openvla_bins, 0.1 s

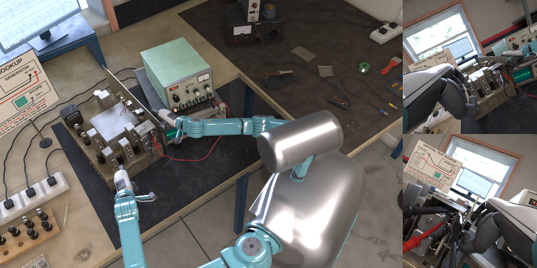R -202 -46 1559, -58 31 76, -55 -83 -8, 21, tips 16 22 107, 17 72 108, 7 44 74. L -259 166 1289, 8 9 99, 55 83 -12, 15, tips 17 -26 106, 17 -68 108, 6 -43 74. Base. Camera 1389, -5 -60 -80

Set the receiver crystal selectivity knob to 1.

128 128 128 128 128 128 35 128 128 128 128 128 128 128 128 128 128 128 128 128 128 128 40 128 128 128 128 128 128 128 128 128 128 128 128
